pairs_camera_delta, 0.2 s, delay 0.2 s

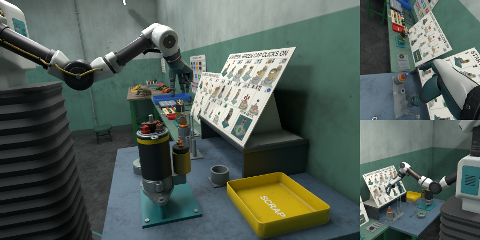R -2 -114 891, 8 96 25, 44 -26 86, 94, tips 15 -8 124, 23 98 127, 6 102 125, -10 40 66, -21 39 60. Base. Camera 361, -7 -96 -25

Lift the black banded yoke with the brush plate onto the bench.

position x=-18 y=+15 z=-98 rotation rx=-0.1 ry=-0.1 rz=+0.3 grip=+1 thumb thumb_x=+0 thumb_y=+0 thumb_z=+1 index index_x=+0 index_y=+4 index_z=-1 middle middle_x=+0 middle_y=+0 middle_z=+0 ring ring_x=+0 ring_y=+0 ring_z=-1 little little_x=+0 little_y=+0 little_z=+0 | base forward=+0 left=+0 turn_left=+0.0
